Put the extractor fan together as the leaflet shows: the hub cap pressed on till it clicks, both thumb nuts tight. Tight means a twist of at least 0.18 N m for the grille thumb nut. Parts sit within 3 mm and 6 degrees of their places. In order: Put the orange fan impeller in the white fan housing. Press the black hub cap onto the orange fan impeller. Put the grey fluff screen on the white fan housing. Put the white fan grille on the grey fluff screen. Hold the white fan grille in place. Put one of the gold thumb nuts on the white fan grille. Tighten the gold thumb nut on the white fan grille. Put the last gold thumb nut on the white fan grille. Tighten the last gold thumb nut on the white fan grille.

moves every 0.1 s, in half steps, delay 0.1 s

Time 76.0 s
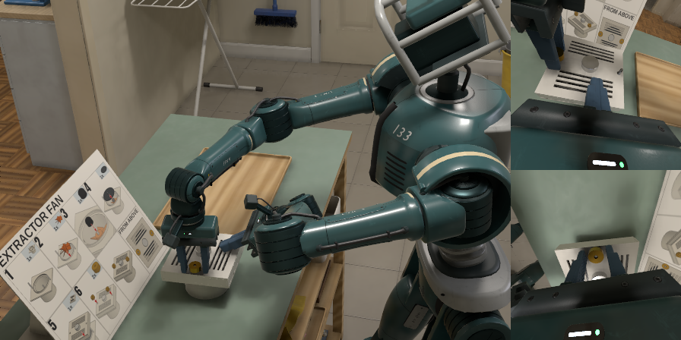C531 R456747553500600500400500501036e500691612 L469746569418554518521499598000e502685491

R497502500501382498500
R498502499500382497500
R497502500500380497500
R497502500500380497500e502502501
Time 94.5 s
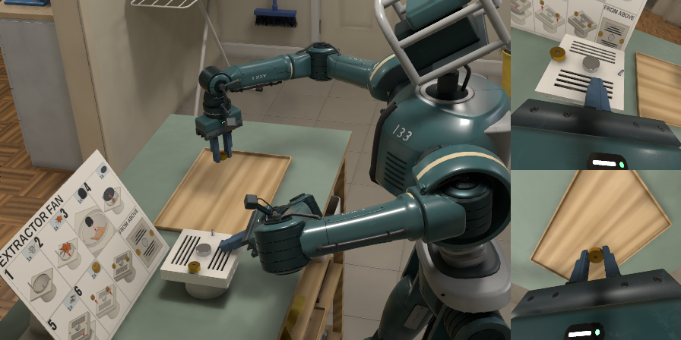C531 R467736648500600501424501435025e534688682 L469746569418554518521500598000e502685491

R491496387498436499500
R492498390498436499500
R493498388498436499500
R493496388498436499500
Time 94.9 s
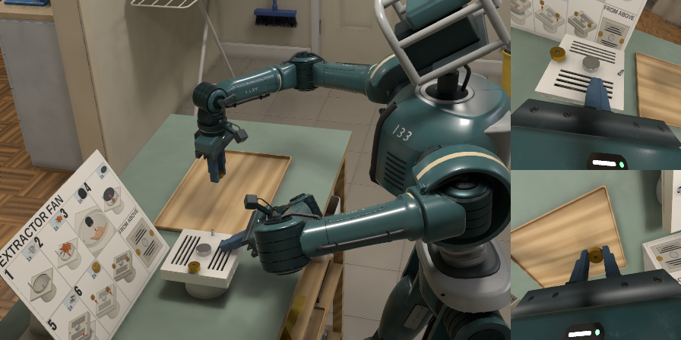C531 R466735623500600501463501407025e523690673 L469746569418554518521500598000e502685491

R492496390498436499500
R492496390498438499500
R490498391498438499500
R492498400499442502500
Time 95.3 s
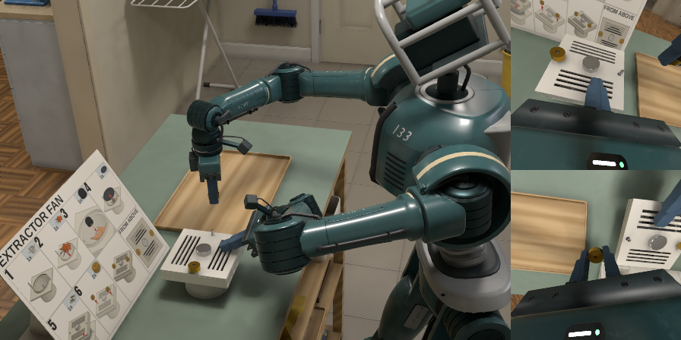C531 R464734599501600501511501401025e511690658 L469746569418554518521500598000e502685491

R494498424499456502500
R497498450498472499500 L504524498
R496500475498486499500
R497502490500494500500
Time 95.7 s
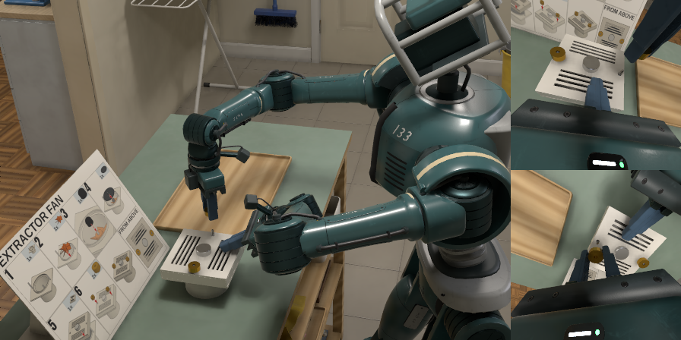C531 R463733584500600501539500408025e505689646 L469746569418554518521500598000e502685491

R497502498
hold
hold
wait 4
R499514502500484500500
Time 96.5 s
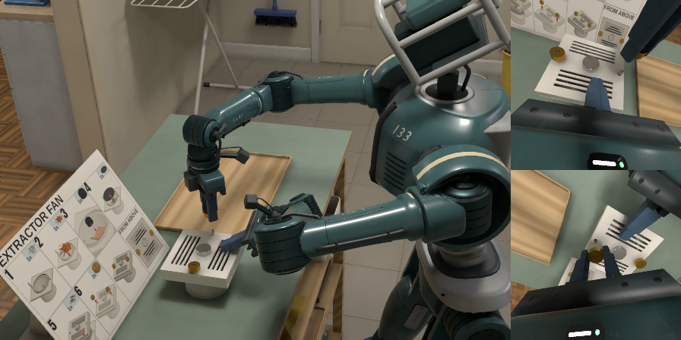C531 R463733583500600501540501408025e504689644 L469746569418554518521500598000e502685491

R499526502500466500500
R500534503498456499500
R500536503498454499500
R500536503500464500500
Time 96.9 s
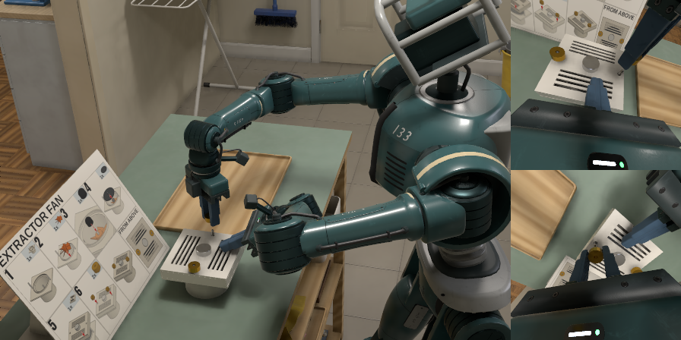C531 R463738584500600500558501419025e505691645 L469746569418554518521500598000e502685491

R497530500500480500500
R497526500500492500500
R498524499
R499516502
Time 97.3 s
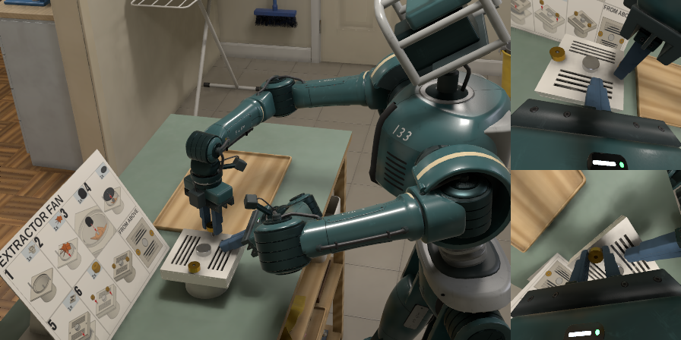C531 R463744584500600501572501431025e505693645 L469746569418554518521500598000e502685491

hold
hold
R498502499500550500500
R498502499500598500500
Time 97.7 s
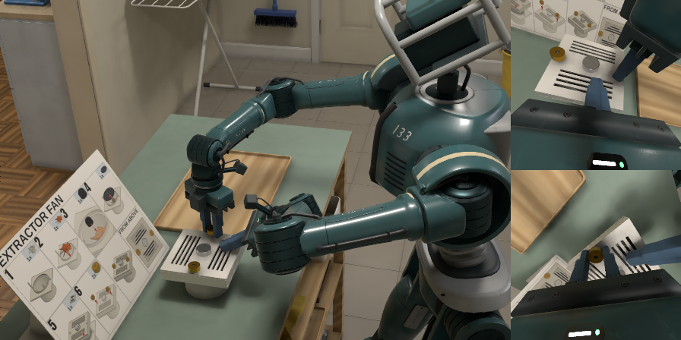C531 R463746584499600501572501431025e506694646 L469746569418554518521500598000e502685491

R498502499500616500500
R498502499500618503500
R498502499500620503500
R498502499502620501500
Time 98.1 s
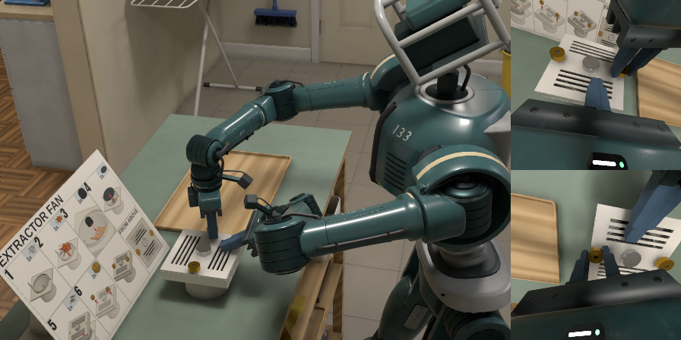C531 R464746584500600500500500400025e506696645 L469746569418554518521500598000e502685491

R498502499500618500500
R498502499500618503500
R498502499502618501500
R498502499500618500500
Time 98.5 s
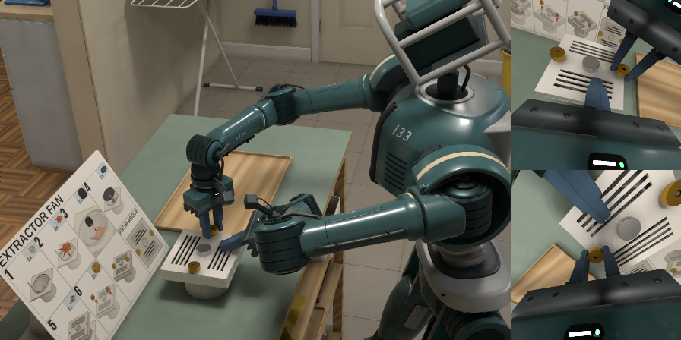C531 R464746584500600501422500437025e507699644 L469746569418554518521500598000e502685491

R498502499499620502500
R498502499500622503500
R498502499500618503500
R498502499500620503500e506524492
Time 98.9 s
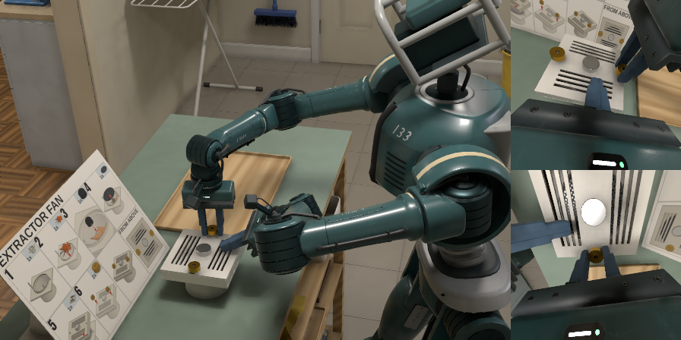C531 R463746584500600501402500521025e507702643 L469746569418554518521500598000e502685491

R498502499500620503500
R498502499500618503500e501504498
R498502499502620501500
R498502499502618501500e500498500
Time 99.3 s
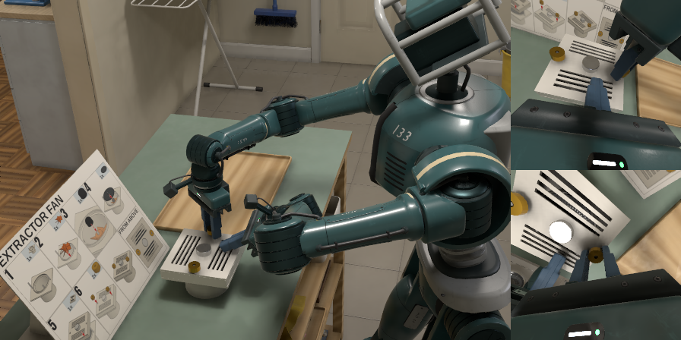C531 R463746584500600500455500589025e508705642 L469746569418554518521500598000e502685491

R498502499502620501500e499496502
R498502499502618501500
R498502499502622501500e500498500
R498502499502618501500
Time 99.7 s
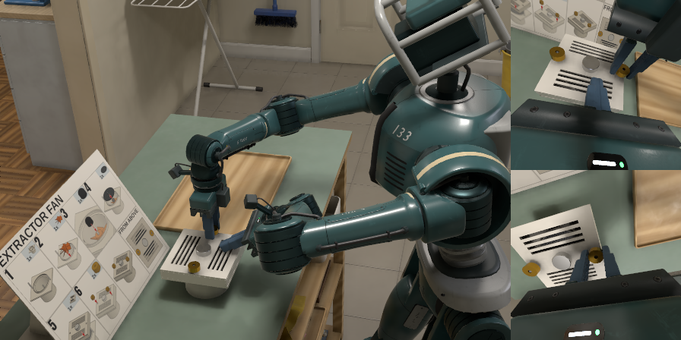C531 R463746584500600500541500591025e508705642 L469746569418554518521500598000e502685491

R498502499502618501500
R498502499502618501500e499498502
R498502499500622503500
R498502499500612503500
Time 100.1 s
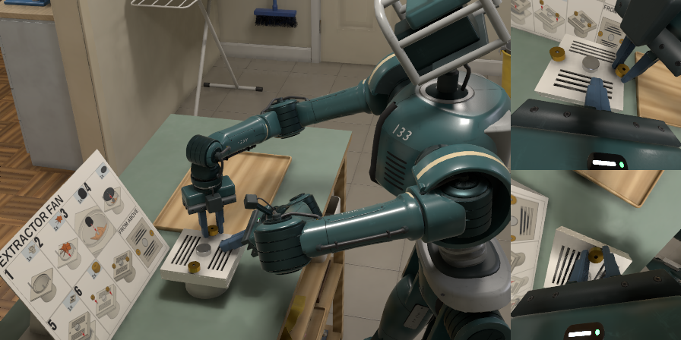C531 R463746584500600501597500526025e508705642 L469746569418554518521500598000e502685491

R498502499500568500500
R498502499500526500500
hold
hold
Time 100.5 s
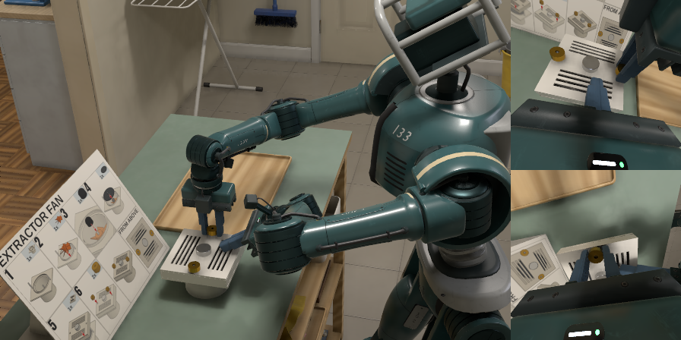C531 R464746584500600501596500472025e509707641 L469746569418554518521500598000e502685491

R498502499500498500511
hold
hold
hold
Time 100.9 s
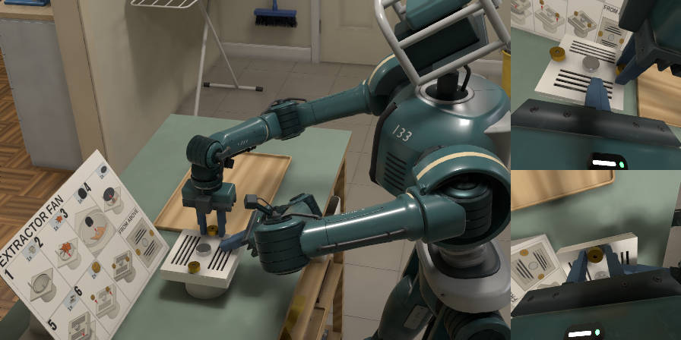C531 R464746584500600501596500472036e509707641 L469746569418554518521500598000e502685491

R496502502500492500500
R497502500498452499500
R497502500500406497500
R497500500500386497500
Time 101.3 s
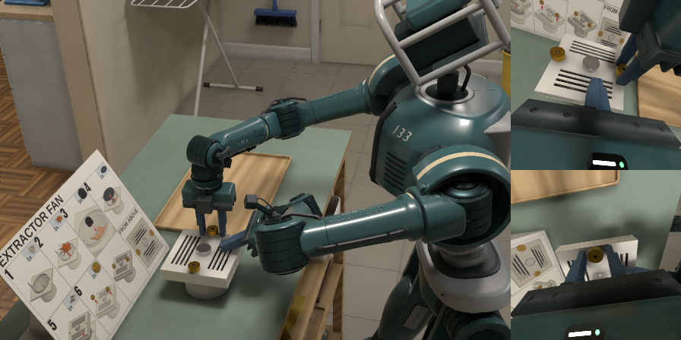C531 R464746584500600501599500487036e508706642 L469746569418554518521500598000e502685491

R497500500500382497500
R497500500498382499500
R499502502498380499500
R497502500498382499500
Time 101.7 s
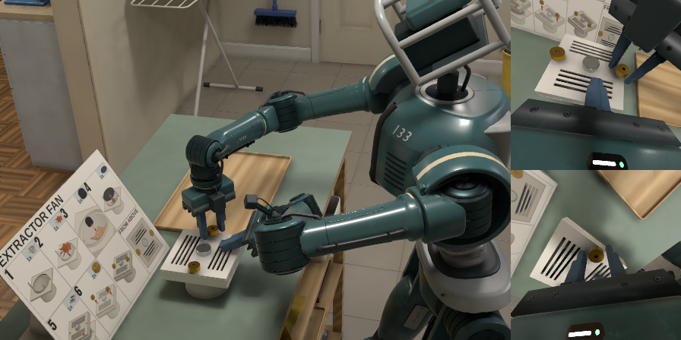C531 R463746584500600501574500567036e507702643 L469746569418554518521500598000e502685491

R497502500500380497500
R497500500500380497500
R498500499500380497500
R498502499498382499500
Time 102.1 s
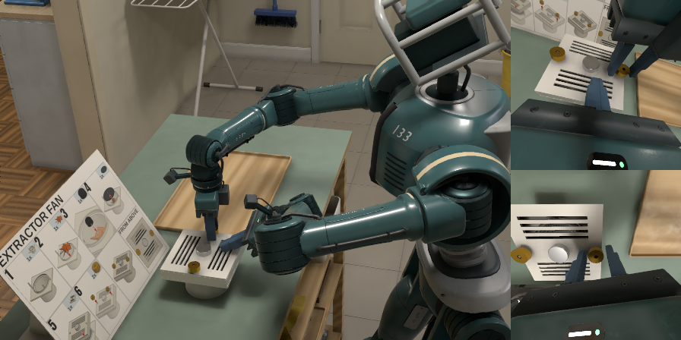C531 R463746584500600501495499600036e506698644 L469746569418554518521500598000e502685491

R497502500498382499500
R499502502500382497500
R497502500500382497500
R497502500498382499500
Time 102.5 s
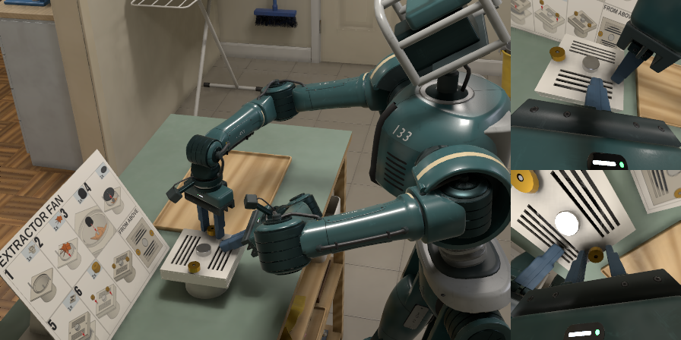C531 R464746584500600501419499559036e506695645 L469746569418554518521500598000e502685491

R497500500498382499500
R499502502500382497500
R498502499500382497500
R497502500500382497500
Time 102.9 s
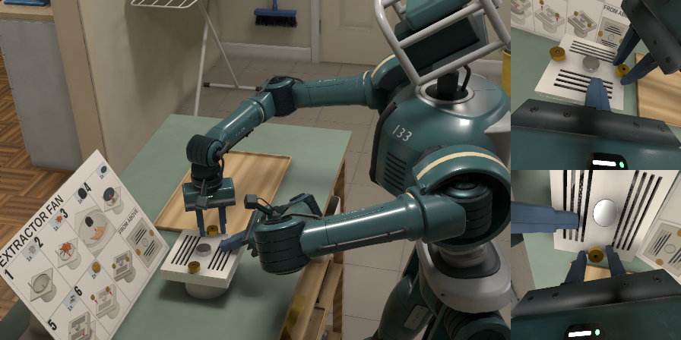C531 R464746584500600501403500475036e505693646 L469746569418554518521500598000e502685491

R497502500498382499500
R499502502500382497500
R497502500500382497500
R498502499500382497500
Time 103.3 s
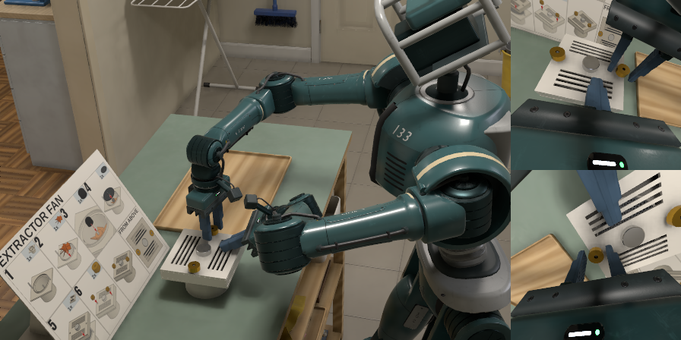C531 R464746584500600501458500409036e505690646 L469746569418554518521500598000e502685491

R498502499498382499500
R497500500498382499500
R497502500501390498464
R497502500501432498500
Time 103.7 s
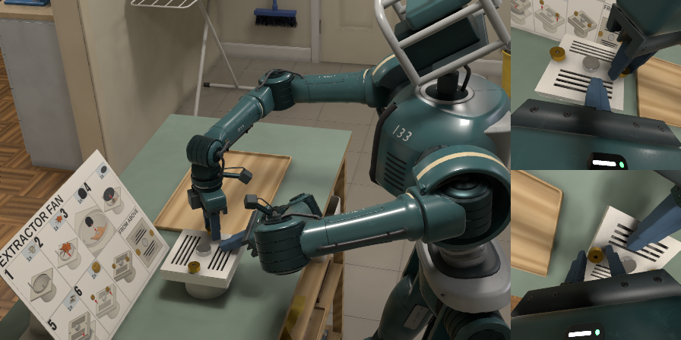C531 R464746584500600500545500410036e505689646 L469746569418554518521500598000e502685491

hold
hold
R497502500500508500500
R497502500500550500500
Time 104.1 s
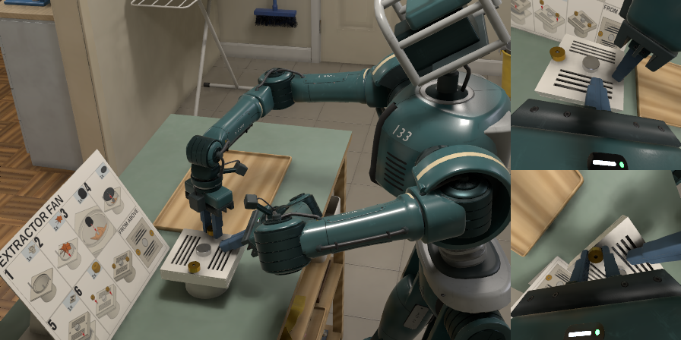C531 R463746584500600501569501428024e505688646 L469746569418554518521500598000e502685491

R497502500499594502500
R497502500500614503500
R497502500502618501500
R497502500502622501500
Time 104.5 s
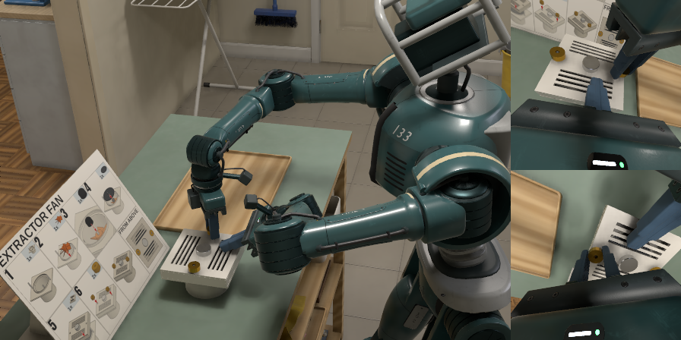C531 R463746584500600501519501402024e505689646 L469746569418554518521500598000e502685491

R497502500502620501500
R497502500500620503500
R497502500500618503500
R497502500502620501500
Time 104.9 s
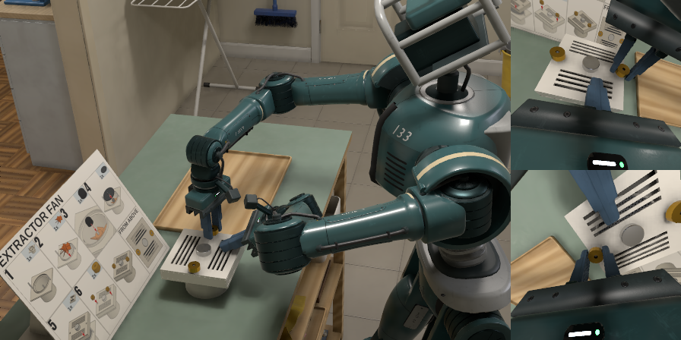C531 R463746584500600501435500424024e505691646 L469746569418554518521500598000e502685491

R497502500502620501500
R497502500500622503500
R498502499500618503500
R498502499500618503500
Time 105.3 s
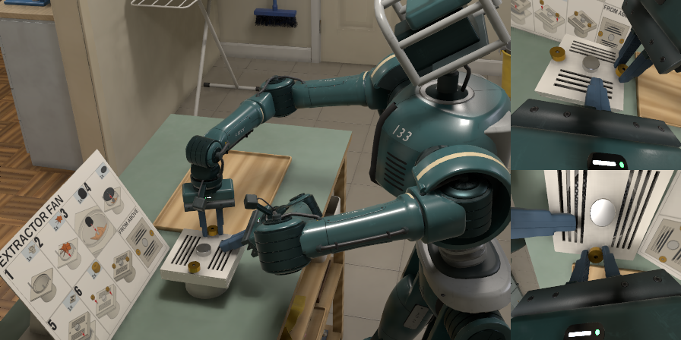C531 R463746584500600501400500503024e505693645 L469746569418554518521500598000e502685491

R498502499500620503500
R497502500500620503500
R498502499502620501500
R498502499502620501500
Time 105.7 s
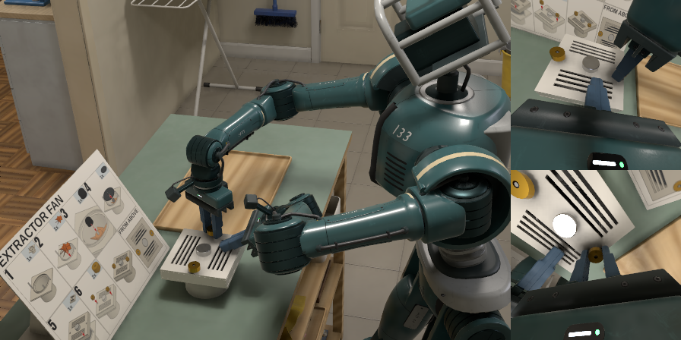C531 R463746584500600500439500579024e506696645 L469746569418554518521500598000e502685491

R498502499500618503500
R498502499500620503500
R498502499502620501500
R498502499500618500500e504522491
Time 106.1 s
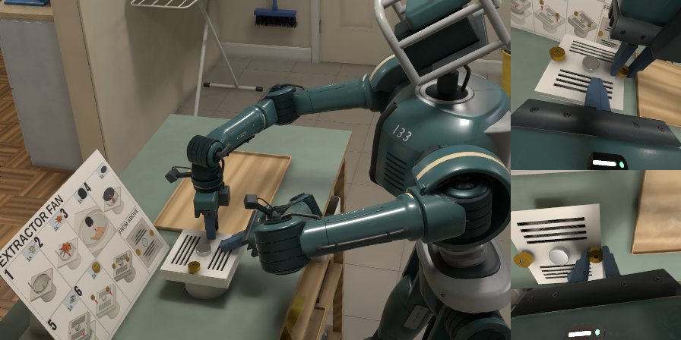C531 R463746584499600501524500597024e507699645 L469746569418554518521500598000e502685491

R498502499500618500500
R498502499500620500500
R498502499500622503500
R498502499500622503500
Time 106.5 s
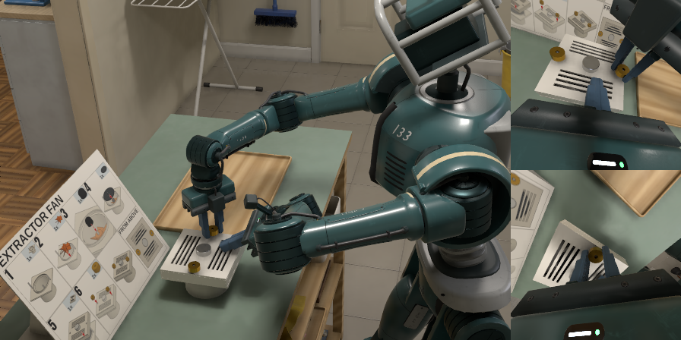C531 R463746584500600501590500543024e508703643 L469746569418554518521500598000e502685491

R498502499500612500500
R498502499500570500500
R498502499500524500500
hold
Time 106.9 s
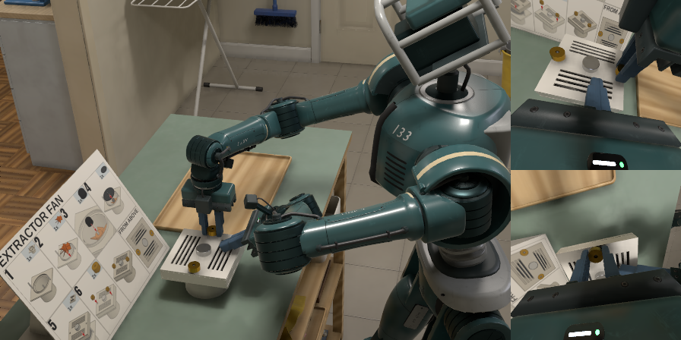C531 R463746584500600501595500470023e508706642 L469746569418554518521500598000e502685491

hold
R498502499500500500513
hold
hold
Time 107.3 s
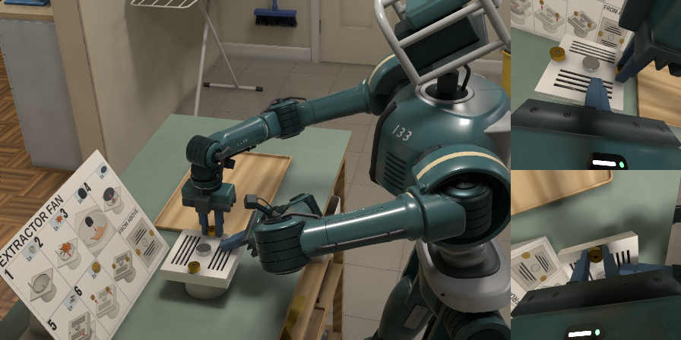C531 R464746584500600501595500468027e509706642 L469746569418554518521500598000e502685491

hold
R496502502500490500500
R496500502500450500500
R499500502500406497500
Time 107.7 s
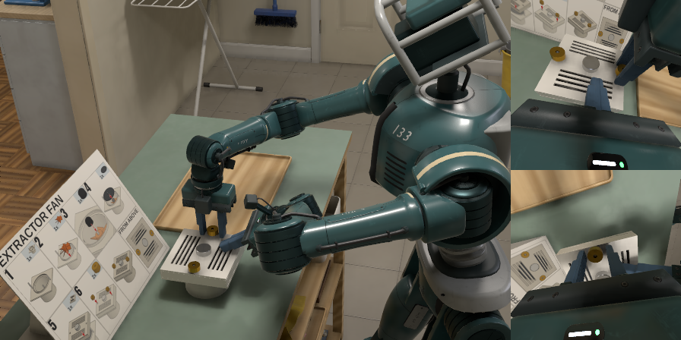C531 R464746584500600501596501471036e508706642 L469746569418554518521500598000e502685491

R500502500500386497500
R497502500500382497500
R497502500498380499500
R497502500498382499500
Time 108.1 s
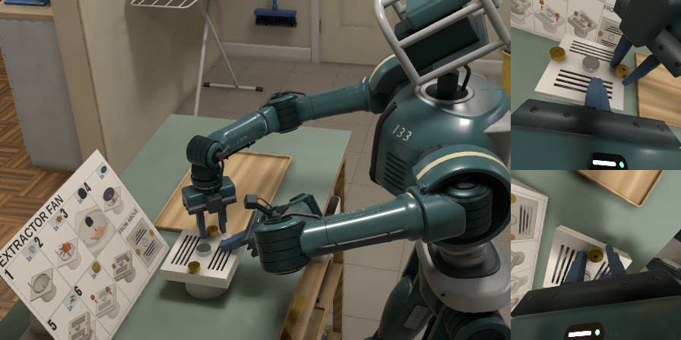C531 R464746584500600501588500547036e507702643 L469746569418554518521500598000e502685491

R497502500500380497500
R497502500500380497500
R497502500498382499500
R500500500498380499500
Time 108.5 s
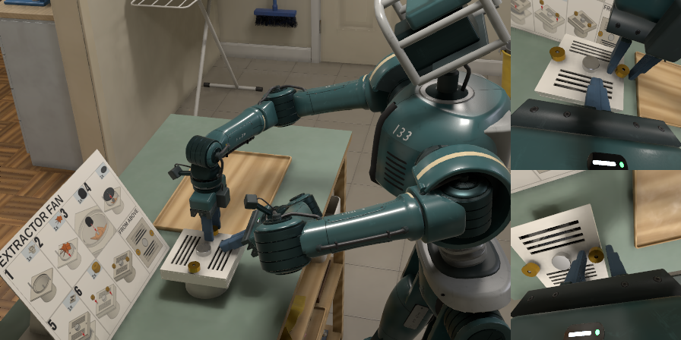C531 R463746584500600501520499598036e507699644 L469746569418554518521500598000e502685491

R498500499500380500500
R497502500501380498500
R497502500500382497500
R497502500500382497500
